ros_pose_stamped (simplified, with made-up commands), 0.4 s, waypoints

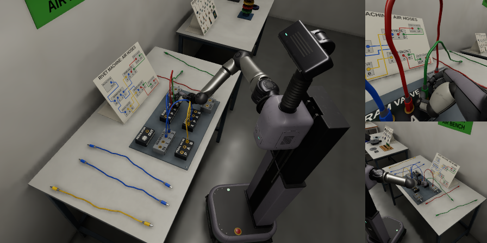R 464 -424 60, 74 6 -67, 10 -99 3, 3, tips 16 27 91, 16 48 92, 6 38 53, -8 37 47. Base. Camera 549 636 1118, -9 -65 -76, -99 9 4
pose: {position: {x: 0.4640, y: -0.4243, z: 0.0596}, orientation: {x: -0.911, y: -0.053, z: -0.408, w: 0.009}}
gripper: {position: 0.0034}
thumb: {thumb_x: 0.0159, thumb_y: 0.0272, thumb_z: 0.0910}
index: {index_x: 0.0155, index_y: 0.0484, index_z: 0.0917}
middle: {middle_x: 0.0056, middle_y: 0.0379, middle_z: 0.0527}
ring: {ring_x: -0.0085, ring_y: 0.0368, ring_z: 0.0469}
base: {forward: 0.0000, left: 0.0000, turn_left: 0.000}

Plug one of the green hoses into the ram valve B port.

pose: {position: {x: 0.4639, y: -0.4231, z: 0.0612}, orientation: {x: -0.913, y: -0.021, z: -0.408, w: -0.005}}
gripper: {position: 0.0078}
thumb: {thumb_x: 0.0159, thumb_y: 0.0242, thumb_z: 0.0900}
index: {index_x: 0.0155, index_y: 0.0526, index_z: 0.0916}
middle: {middle_x: 0.0056, middle_y: 0.0379, middle_z: 0.0528}
ring: {ring_x: -0.0084, ring_y: 0.0368, ring_z: 0.0470}
base: {forward: 0.0000, left: -0.0001, turn_left: 0.000}
